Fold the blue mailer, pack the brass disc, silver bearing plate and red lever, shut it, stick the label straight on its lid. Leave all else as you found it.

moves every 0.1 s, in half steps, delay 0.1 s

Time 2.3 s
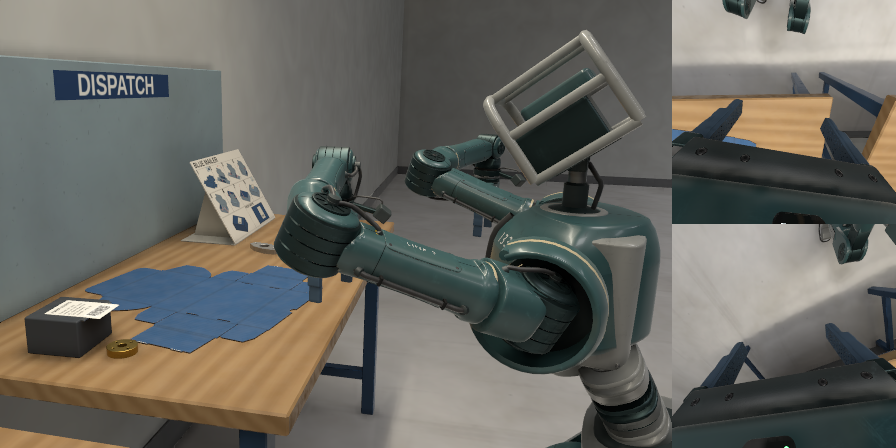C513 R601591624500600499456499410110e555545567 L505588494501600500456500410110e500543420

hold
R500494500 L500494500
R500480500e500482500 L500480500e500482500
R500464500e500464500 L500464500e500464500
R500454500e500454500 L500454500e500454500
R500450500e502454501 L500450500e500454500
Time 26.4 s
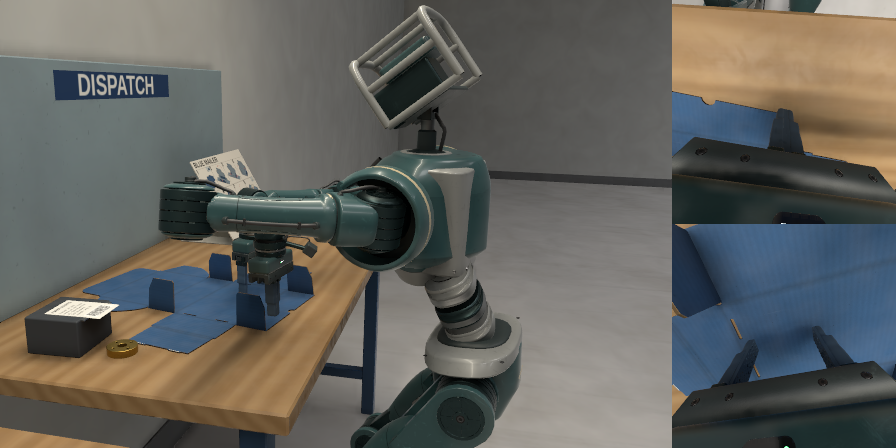C513 R455625597500600500462500408081e510576648 L475619543505600497462499407000e448549475

R490528492
R494524493 L500500500
R496528494
hold
R497528497
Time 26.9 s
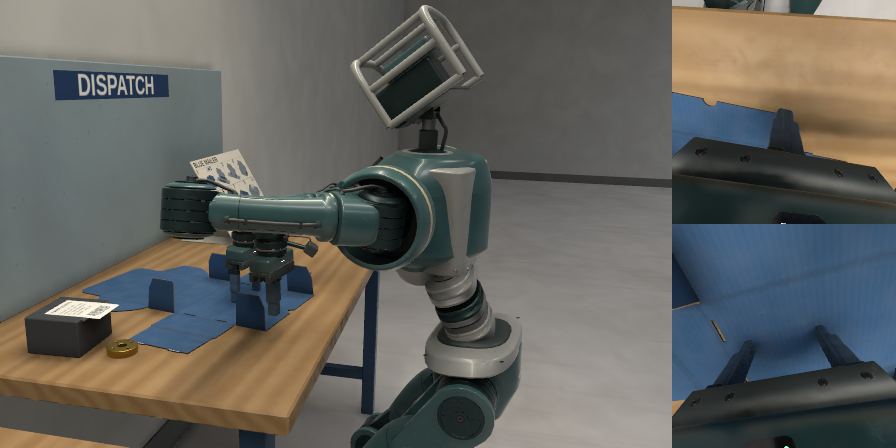C513 R453628595500600500462500407085e508577645 L475619543505600498462499408000e448549475

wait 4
L496502500
L494502500
hold
hold
hold
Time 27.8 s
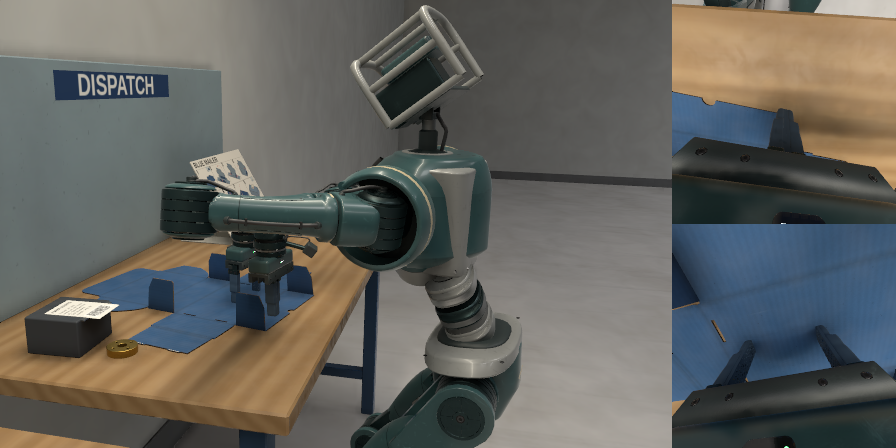C513 R453628595500600500462500407085e508578645 L475619543505600498462499407000e448549475

L491502501
L484500502
L474490507502500501500
L463478511501500503500
L456468515500500504500
L446462522502500505500
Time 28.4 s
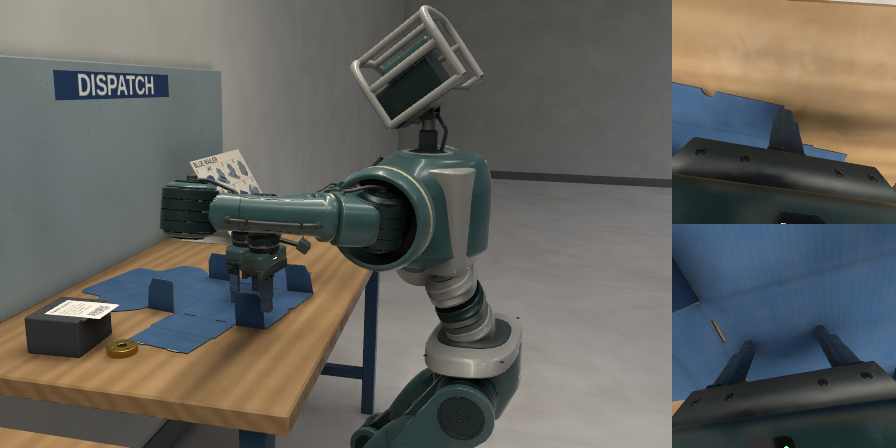C513 R452628595500600500462500408085e508578645 L470616544504600498462500408000e449548474

L440466526504500506500
L434478526e499486513
L432490527e497488518
L432502527501500503500
L439516525
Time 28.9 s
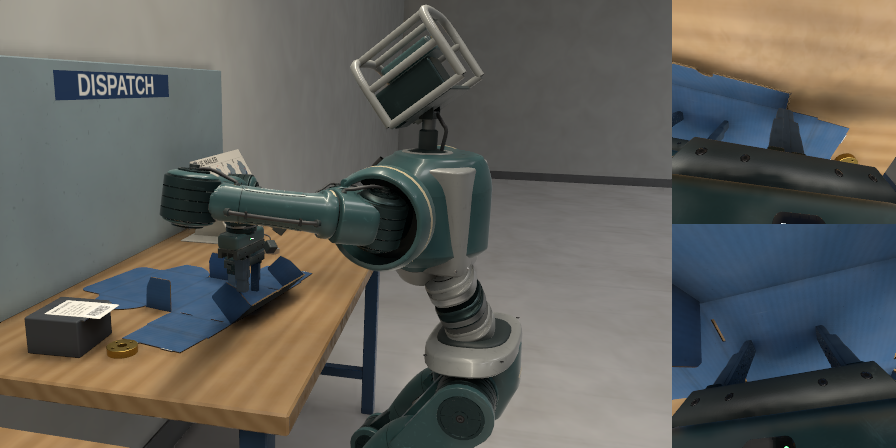C513 R452628594500600500461500408085e508577645 L454607551501600500462500408000e448543477

L450524519499500502500
L463526513
L473522509
L485506505
L488488504
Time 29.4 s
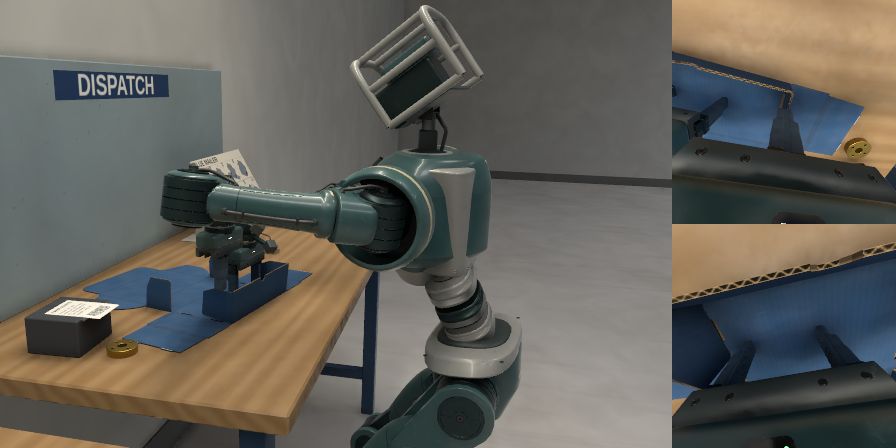C513 R452628594500600500461500408085e507577645 L444610555499600500462500408000e447545481

L475468510
L457460517501500503500
L433476528501500503500
L413492535502500505500
L403502540502500505500
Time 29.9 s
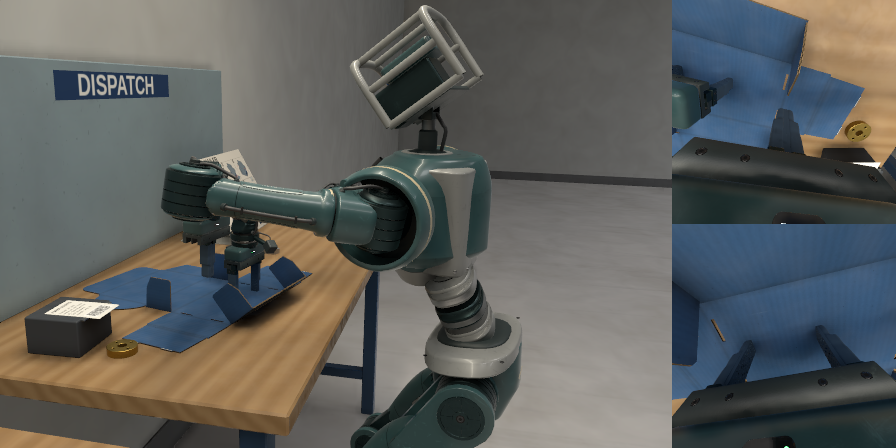C513 R452628594500600500461500408085e508577645 L432603560498600501462500408000e447543487

L402504541502500507500
L402504541503500508500
L400506541503500508500
L401512539502500507500
L408516537502500505500
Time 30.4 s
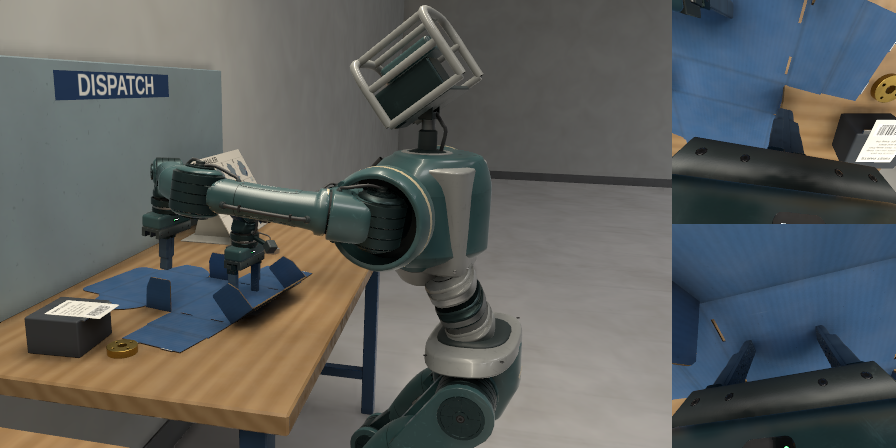C513 R452628594500600500461500408085e508577645 L406603570493600503462500407000e446547506

L431524529
L453526520501500503500
L474518511
hold
hold
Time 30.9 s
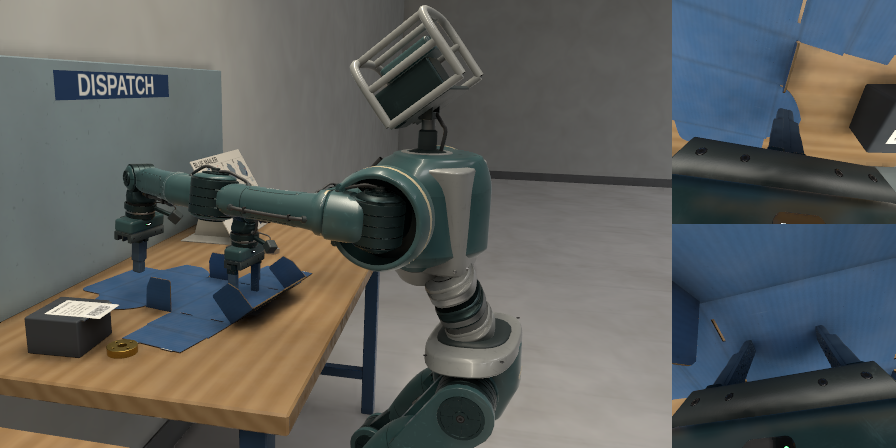C513 R452628594500600500461500408085e508577645 L393607576491600504462500407000e449551519

L497504501
hold
hold
L499504502
L499506502
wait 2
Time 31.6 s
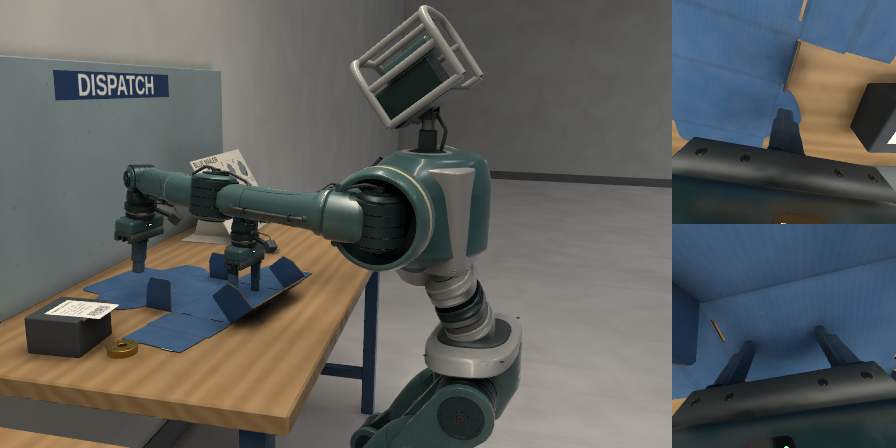C513 R452628594500600500461500408085e508577645 L393608576490599504462500407000e449551519

hold
L493516506500504500500
L489532511500506500500
L494548510
L501554503500502500500
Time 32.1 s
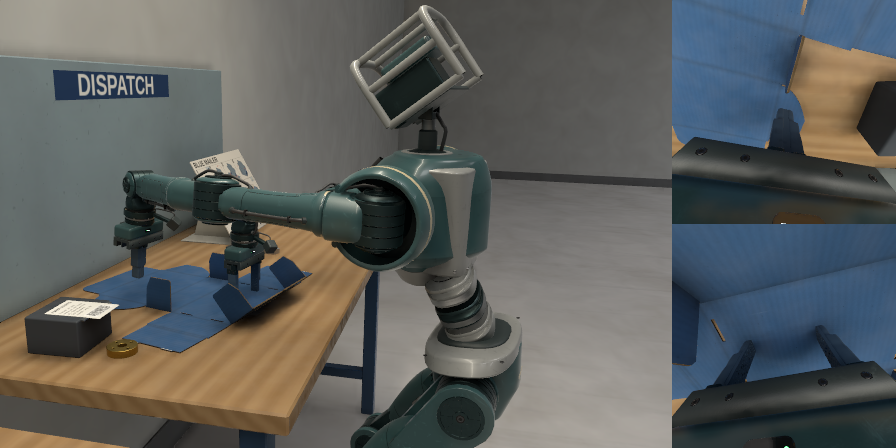C513 R452628594500600500461500408085e508577645 L392614577491599504460500408000e450555522

L513532494499502502500
L524504488501502503500
L534476485503500503500e484466431
L541464482502500505500e487462428
L552466477502500505500e490468427
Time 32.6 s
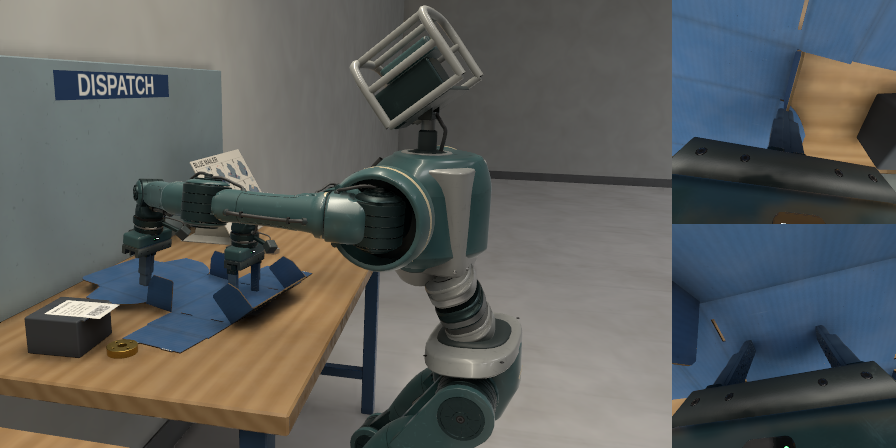C513 R452628594500600500462500408085e507578645 L399612574486599506459500409000e446551508

L558476473504500506500e495470425
L565490472503500508500
L567508470503500510500
L562522473503500508500
L553534474501500503500
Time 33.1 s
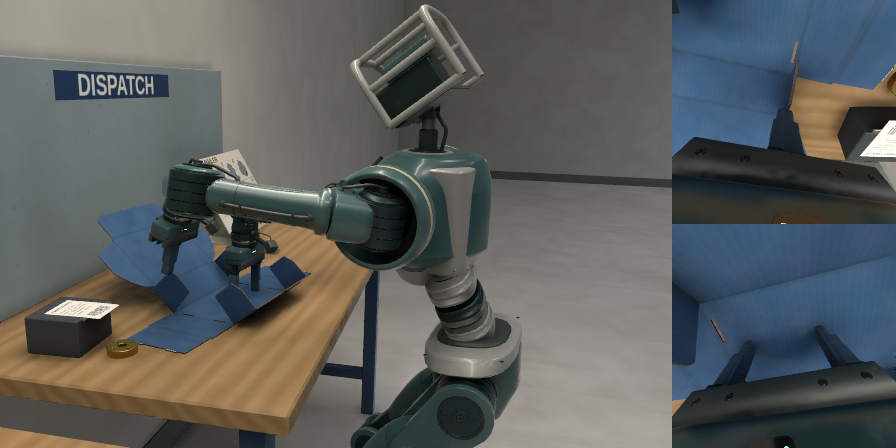C513 R452628594500600500462500407085e507577645 L413605568475596511459500409000e446544492

L540544479500500500500
L527550487498500499500
R502520501 L512554492
R502506501499502497485 L500556496
R501478503499506497500
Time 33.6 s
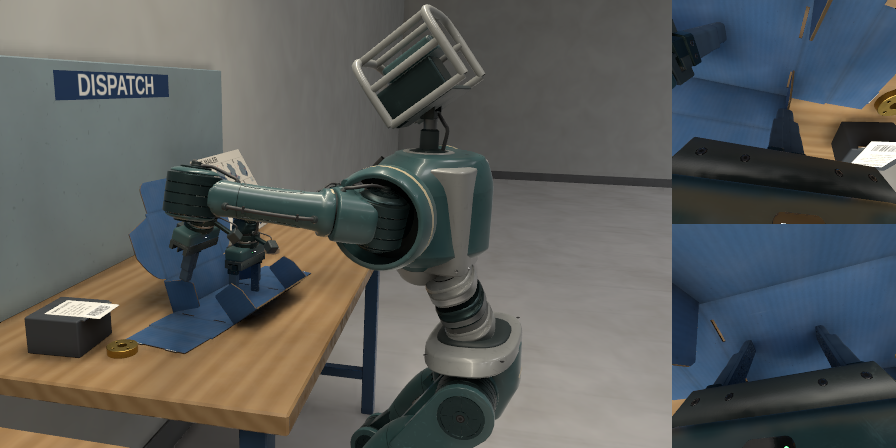C513 R452628594499600501462500407085e508577645 L423608565472595513459500409000e447544485

R500444504498516499500 L486550497
R508424507497538501500 L488538498
R518424509497560501500
R523430513498574499500e506448524
R527436513499578497500e512438530
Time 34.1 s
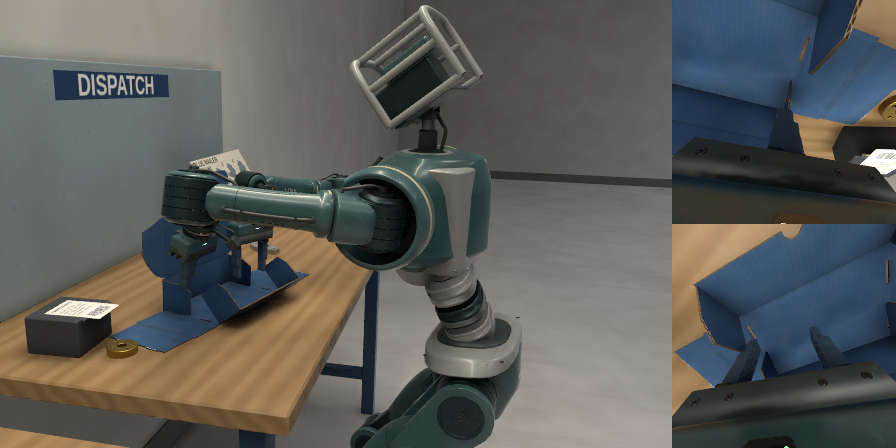C513 R455612596499600499433499426070e508572648 L422612565472595513459500409000e447546485

R537454516499580497500e518450531
R547474518498580499500e527462534
R550486521498580499500e533476536
R551492522499580497500
R547504523499576497500
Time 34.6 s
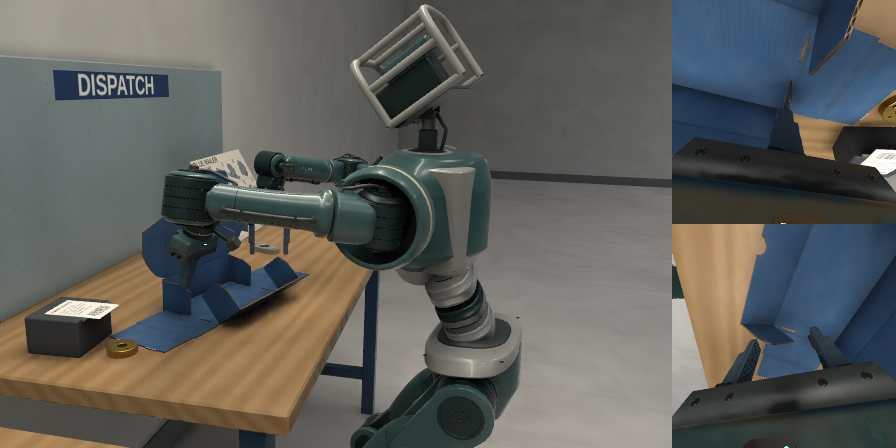C513 R467602601499600500400499492070e514559657 L422612565472595513459500409000e447546485

R537514521498570499500
R523524518500552500500
R510526513501534498500
R502518505499518497500
R499508502
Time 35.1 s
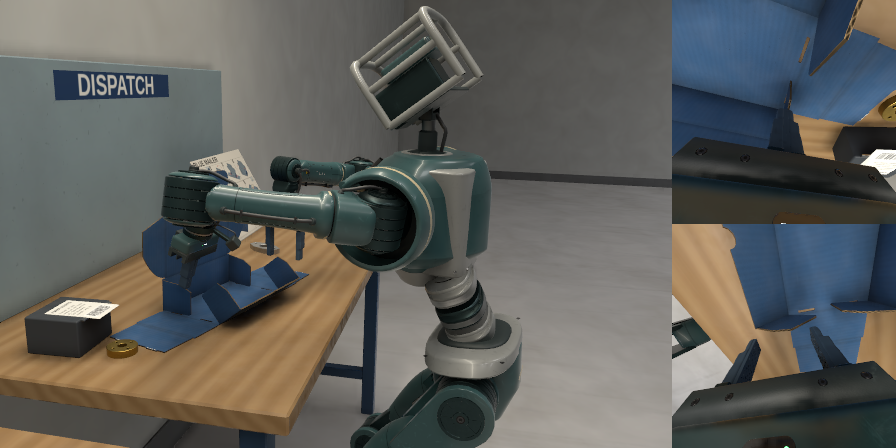C513 R475606606500600500409500542070e522562664 L422612565472595513459500409000e447546485

hold
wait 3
R496502500
R494504500
hold
hold
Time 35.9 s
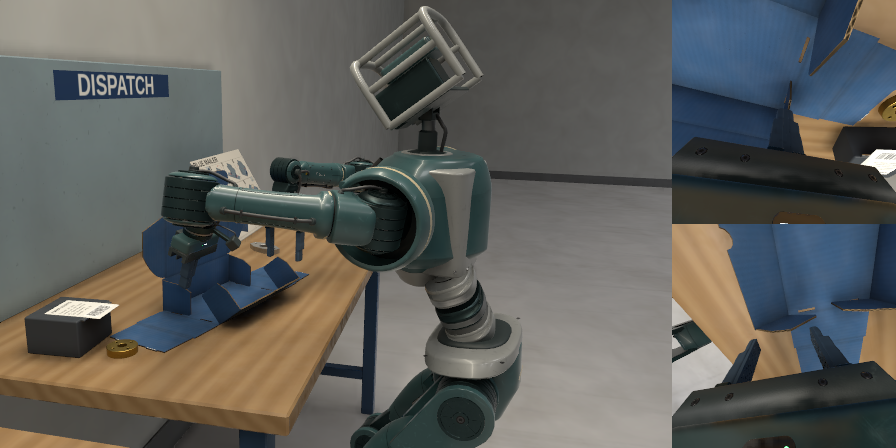C513 R475606606500600500409500542070e522562663 L422612565472595513459500409000e447546485

hold
R490502498501502503500
R479502498503504503500
R469504503504504506500
R463506507503504508500
R461506513503504508500
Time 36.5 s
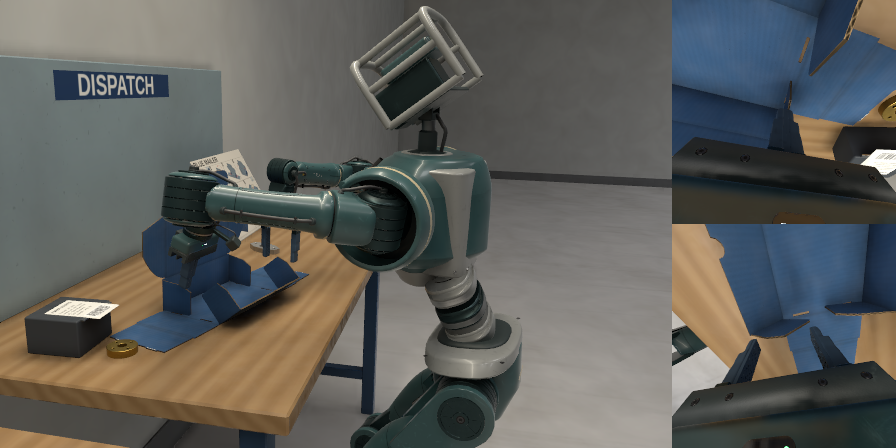C513 R470607606496600502410496544070e520562662 L422612565472595513459500409000e447546485

R461504517503502503494
R460512521
R457518522499500497500
R459524523
R462530522498500495500
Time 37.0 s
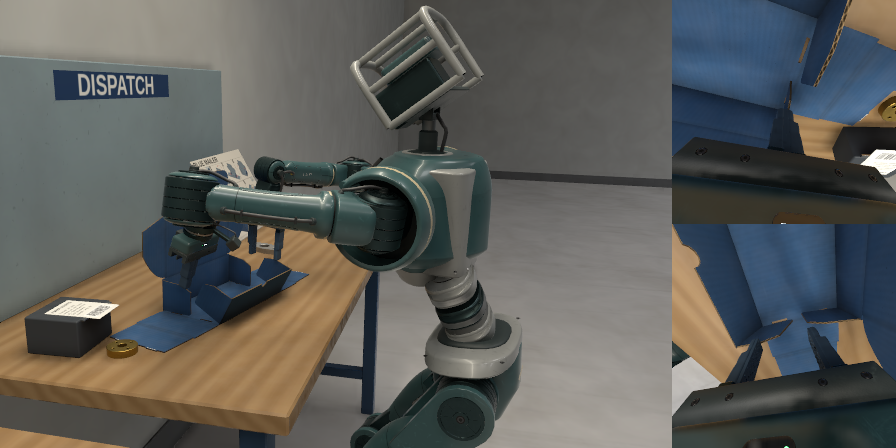C513 R460607610495600502411495545064e517562659 L422612565472595513459500409000e447546485

R469534518498500493500
R476536512498500493500 L493518497
R486534508 L489504496
R497530503 L484488492
R503526499 L478476479498500495500
